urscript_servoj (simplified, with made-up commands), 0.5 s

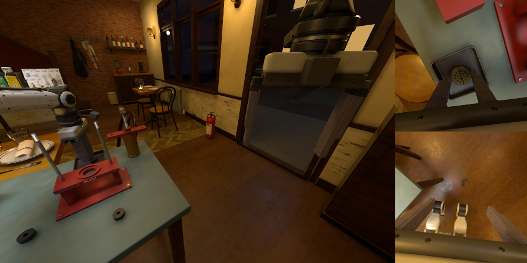R joints 140 16 -111 76 -43 98 -126, 434 -75 243, 0 0 -100, 0 -100 0, 128. L joints -42 122 17 59 126 -79 111, 454 607 25, 0 0 -100, -78 -63 0, 47. Torso joints 196. Base. Head 17 27. Camera 158 27 394, 85 26 -46, 29 -96 0
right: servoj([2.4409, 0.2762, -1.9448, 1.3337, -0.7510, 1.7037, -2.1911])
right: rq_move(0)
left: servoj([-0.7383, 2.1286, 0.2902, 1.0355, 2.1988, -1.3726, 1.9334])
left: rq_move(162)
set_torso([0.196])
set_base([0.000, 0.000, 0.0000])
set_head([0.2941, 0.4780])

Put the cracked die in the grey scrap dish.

left: servoj([-0.7466, 2.1256, 0.2912, 1.0390, 2.1981, -1.3632, 1.9345])
left: rq_move(128)
set_base([0.000, 0.000, 0.0003])
